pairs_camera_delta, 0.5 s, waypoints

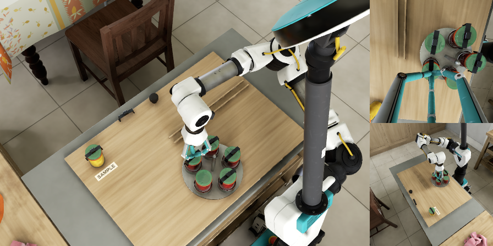R 31 109 1459, 0 48 88, 31 83 -46, 0, tips 0 -5 200, 6 3 199, -4 3 200. Base. Camera 1461, 0 -48 -88

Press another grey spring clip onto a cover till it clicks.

position x=+0 y=+5 z=+9 rotation rx=+0.0 ry=+0.3 rz=-0.2 grip=+13 thumb thumb_x=+0 thumb_y=+13 thumb_z=-6 index index_x=-16 index_y=-9 index_z=-7 middle middle_x=+17 middle_y=-11 middle_z=-8
